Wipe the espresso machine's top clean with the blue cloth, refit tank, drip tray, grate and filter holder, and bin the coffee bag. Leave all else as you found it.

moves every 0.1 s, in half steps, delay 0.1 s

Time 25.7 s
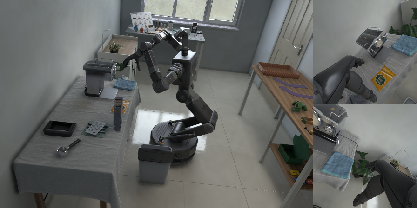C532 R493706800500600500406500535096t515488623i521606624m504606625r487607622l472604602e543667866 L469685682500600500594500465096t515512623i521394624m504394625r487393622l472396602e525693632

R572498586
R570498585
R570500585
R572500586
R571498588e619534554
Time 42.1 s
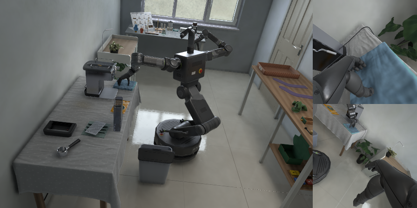C532 R621706890500600500401500488096t515488623i521606624m504606625r487607622l472604602e703689857 L443775778500600500600500495066t515494624i521413625m504413625r488412622l473415610e474680713

Lt500494500i500505500m500505500r500505500l500500499
Li500505500m500505500r500505500l499497498
Lt501495500i500505500m500505500r500505500
L501506498t500495500i500505500m500505500r500505500l499492498
Lt500495500i500505500m500505500r500505500
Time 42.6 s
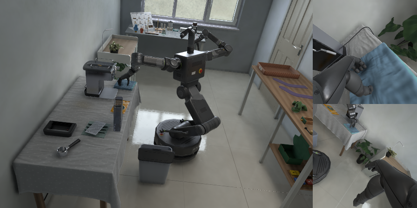C532 R621707890500600500401500488096t515488623i521606624m504606625r487607622l472604602e703689857 L443775778499600500600501495055t515489624i521418625m504419625r488420622l473416611e474680713

Lt500495500i500505500m500505500r500505500
Lt501495500i500505500m500505500r500505500
Lt501495500i500505500m500505500r500505500
L501508498i500505500m500505500r500505500
Lt500496500i500505500m500504500r500505500
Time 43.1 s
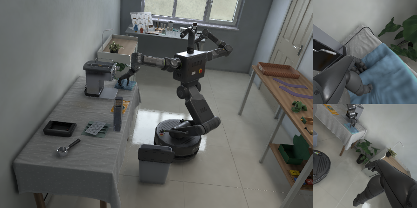C532 R621707890500600500401500488096t515488623i521606624m504606625r487607622l472604602e703689857 L443775778499600500600501495044t515484624i521424625m504425625r488428622l472410609e474680713

L501506498t500496500i500505500m500504500r500505500
Lt500496500i500505500m500504500r500505500
Lt500496500i500505500m500504500r500505500
Lt500495500i500505500m500504501r500505500
Li501505500m500504501r500505500
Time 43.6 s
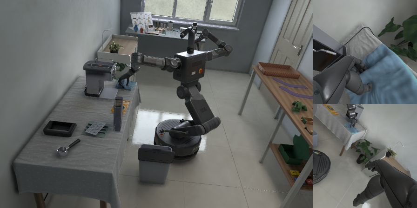C532 R621707890500600500401500488096t515488623i521606624m504606625r487607622l472604602e703689857 L443775778499600500600501495036t515482624i520430626m504431625r488435622l472410609e474680713

Lt501495500i501506500m500504500r500505500
Lt501495500i500506500m500505500r500505500
Lt500495500i500506500m500505500r500505500
L501506496t500495500i500506500m500504500r500505500
Lt500495500i500507500m500505500r500505500
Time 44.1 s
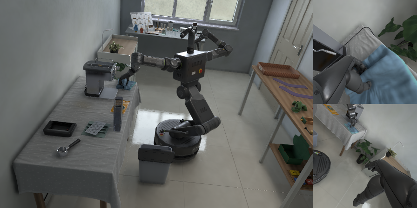C532 R621707890500600500401500488096t515488623i521606624m504606625r487607622l472604602e703689857 L443775778499600500600501495023t515476625i521438626m504439625r488443622l472410609e474680713

Lt500494500i500507499m500505500r500506500
Lt500494500i500508499m500505500r500506500
Lt500493499i500507499m500505500r500506499
Lt500497499i500507499m500505500r500505499
Lm500505500
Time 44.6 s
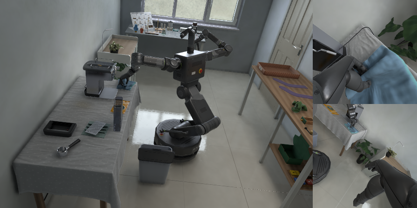C532 R621707890500600500401500488096t515488623i521606624m504606625r487607622l472604602e703689857 L443775778499600500600501495014t515474625i521444626m504445626r488451622l472410609e474680713

Li500502499m500506499
Lm500506499
Lm500503500
Lt502480495i499510497m500504498
Lt504464486i498519492m500509495l500501500
Lt506453476i498525487m501513492l500502501
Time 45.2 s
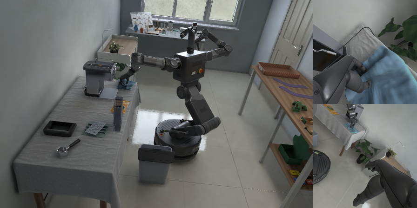C532 R621707890500600500401500488096t515488623i521606624m504606625r487607622l472604602e703689857 L443775778500600500600501495009t515473624i521447625m504449626r488452622l472410609e474680713

L501506498
Li496524487l500502501
Lt507455477i498525487m504513494
Li497526487l501500500
hold
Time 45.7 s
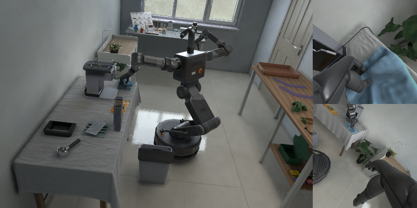C532 R621706890500600500401500488096t515488623i521606624m504606625r487607622l472604602e703689857 L443775778500600500600500495005t514470624i521449625m502450625r488453622l472413610e474680713

Lt508454476i497527486m504515493
hold
Lt508453475
L498494499i496527486m503515492
L499484497
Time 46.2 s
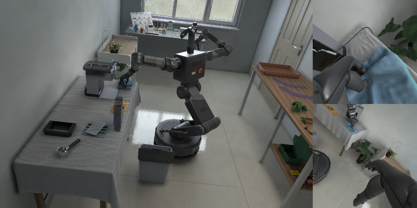C532 R622707890500600500401500488096t515488623i521606624m504606625r487607622l472604602e703689857 L443774778500600500600500495005t514470624i521450626m503450626r488453622l473412610e475680713

L501466498t507453475i496527485
L501444498t508451474
L500422500
L500414500
L500410500498500499500m503516491
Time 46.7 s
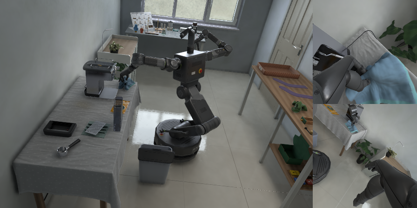C532 R621706890500600500401500488096t515488623i521606624m504606625r487607622l472604602e703689857 L443761778500600500600500495004t514470625i522450625m503450627r488452622l473412610e479677705

L500408500
L500406500
L500408500
L499408502
L497406501
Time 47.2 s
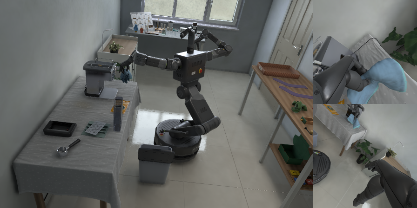C532 R621706890500600500401500488096t515488623i521606624m504606625r487607622l472604602e703689857 L443736778500600500600500495004t514470625i522451625m503450627r488452622l473412610e483672700

L498404499
L497402497
L493398496
L492394493
L490390492
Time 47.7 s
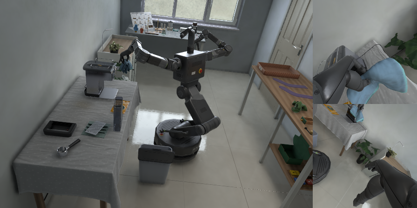C532 R621706890500600500401500488096t515488623i521606624m504606625r487607622l472604602e703689857 L442710777500600500600500495004t514470625i522451625m503450627r488452622l473412610e488663699

L490392492
L489390490
L488390485
L481396475
L472404463
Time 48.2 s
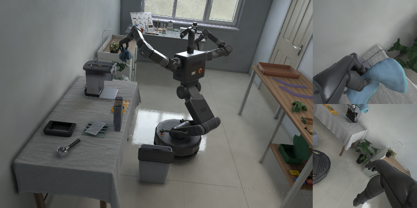C532 R621706890500600500401500488096t515488623i521606624m504606625r487607622l472604602e703689857 L439681774500600500600500495004t514470625i522451625m503450627r488452622l473412610e493652702

L461418447
L452434431
L446456418
L441476412
L440494410
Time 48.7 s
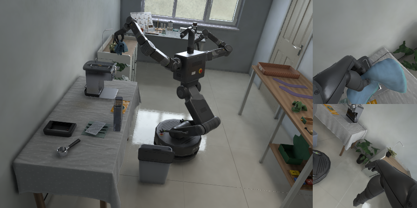C532 R621706890500600500401500488096t515488623i521606624m504606625r487607622l472604602e703689857 L428663756500600500600500495004t514470625i522451625m503450627r488452622l473412610e495652700

L440504410
L440512410
L443518413
L450536424
L458556437
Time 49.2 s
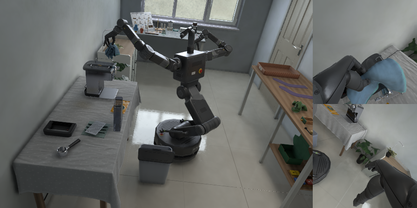C532 R621706890500600500401500488096t515488623i521606624m504606625r487607622l472604602e703689857 L413666732500600500600500495004t514470625i522451625m503450627r488452622l473412610e493660695

L470574458
L484586478
L494588494e484594473
L500586500
L501576503
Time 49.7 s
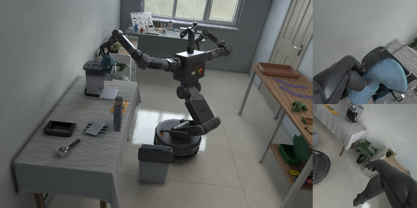C532 R621706890500600500401500488096t515488623i521606624m504606625r487607622l472604602e703689857 L407687723500600500600500495004t514470625i522451625m503450627r488452622l473412610e489682688

L501560504
L501546504
L501536503
L500526500
L500512500
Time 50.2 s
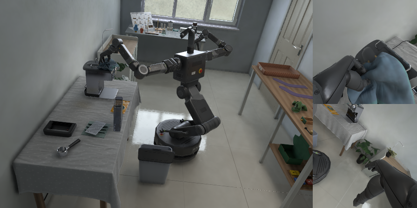C532 R621706890500600500401500488096t515488623i521606624m504606625r487607622l472604602e703689857 L408701724500600500600500496004t514470625i522451625m503450627r488452622l473412610e485700690

hold
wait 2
L499504502
hold
L490506503
L475506504
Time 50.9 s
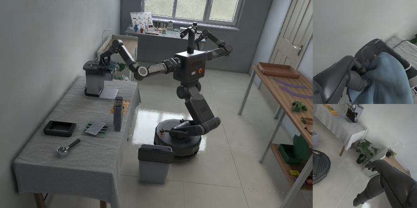C532 R621706890500600500401500488096t515488623i521606624m504606625r487607622l472604602e703689857 L407702724500600500600500496004t514470625i522451625m503450627r488452622l473412610e485700690

L465504503
L461504503
L458504505
L458504505
L458504505
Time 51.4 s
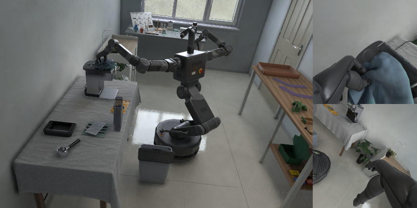C532 R621706890500600500401500488096t515488623i521606624m504606625r487607622l472604602e703689857 L398702724500600499600500495004t514470625i522451625m503450627r488452622l473412610e488680690

L458504505
L458504505
L458504505
L459504507
L459504507
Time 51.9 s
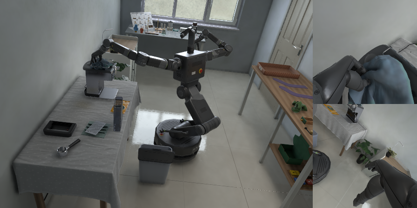C532 R621706890500600500401500488096t515488623i521606624m504606625r487607622l472604602e703689857 L388702724500600500600500495004t514470625i522451625m503450627r488452622l473412610e484671699

L462504512
L466506520
L473506529
L483508537
L491508539
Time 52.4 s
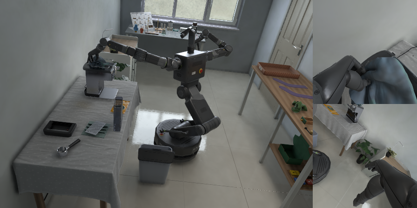C532 R622706890500600500401500488096t515488623i521606624m504606625r487607622l472604602e703689857 L382702729500600499600500496004t514470625i522451625m503451626r488454621l473412610e480668710

L496508543
L505508540
L516508533
L526508522
L532506511
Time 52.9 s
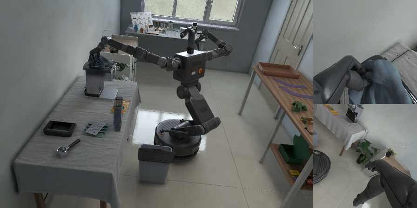C532 R621707890500600500401500488096t515488623i521606624m504606625r487607622l472604602e703689857 L384702738500600499600500495004t514470625i522451625m503451626r488453621l473412610e481666709

L537506504
L538506500
L538506500
L539506498
L539506498
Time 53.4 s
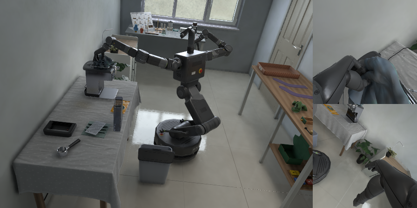C532 R621706890500600500401500488096t515488623i521606624m504606625r487607622l472604602e703689857 L394702738499600499600501495004t514470625i522451625m503451626r488453621l473412610e485669698

L538508500
L538508500
L539508498
L538508500
L538508500
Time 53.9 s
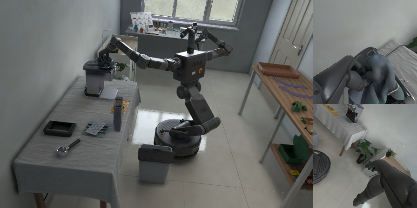C532 R621706890500600500401500488096t515488623i521606624m504606625r487607622l472604602e703689857 L404702737499600500600501495004t514470625i522451625m503451626r488453621l473412610e488677690

L530508500
hold
hold
hold
L499478502
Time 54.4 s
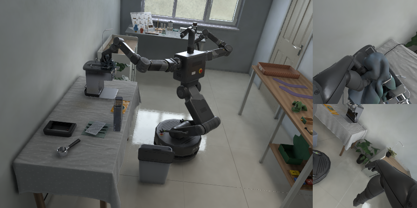C532 R621706890500600500401500488096t515488623i521606624m504606625r487607622l472604602e703689857 L408702737499600499600501495004t514470625i522451625m503451626r488453621l473412610e489681688

L500452500
L501428503
L501414503
L503406503
L504404506
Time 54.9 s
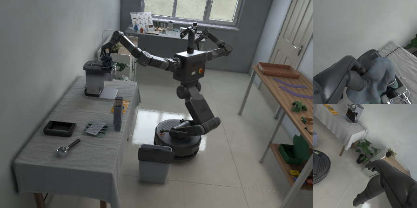C532 R621706890500600500401500488096t515488623i521606624m504606625r487607622l472604602e703689857 L408684737500600500600500496004t514470625i522451625m503450627r488453621l473412610e491665693

L512408515
L520416528
L537436546
L553458562
L561484569
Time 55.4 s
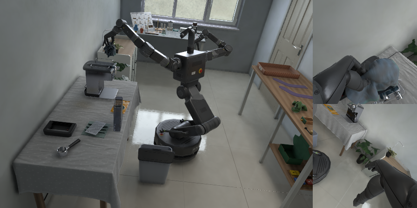C532 R621706890500600500401500488096t515488623i521606624m504606625r487607622l472604602e703689857 L416665747500600499600500495004t514470625i522451625m503450627r488453621l473412610e494652701

L562500572503500499500
L565508575
L564508577
L563508575
L558508571
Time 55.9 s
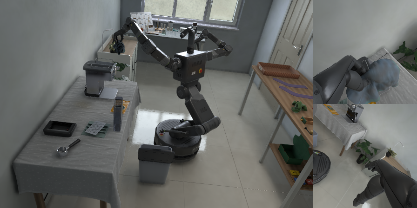C532 R621706890500600500401500488096t515488623i521606624m504606625r487607622l472604602e703689857 L433666766500600500600500496004t514470625i522451625m503450627r488453621l473412610e497646703

L548508559
L534504541
L518502521
hold
hold
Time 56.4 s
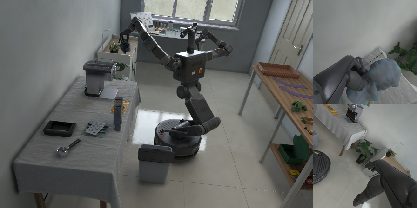C532 R621707890500600500401500488096t515488623i521606624m504606625r487607622l472604602e703689857 L441668776500600500600500496004t514470625i522451625m503450627r488453621l473412610e499643706

hold
hold
hold
hold
L499530502
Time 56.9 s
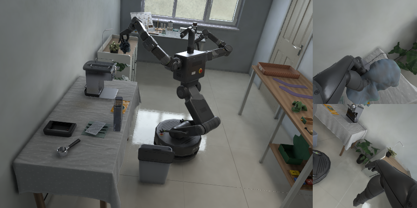C532 R621706890500600500401500488096t515488623i521606624m504606625r487607622l472604602e703689857 L441668776500600501600500495004t514470625i522451625m503450627r488453621l473412610e499643706

L499562502
L499582502
L499590502
L501594503
L501594503
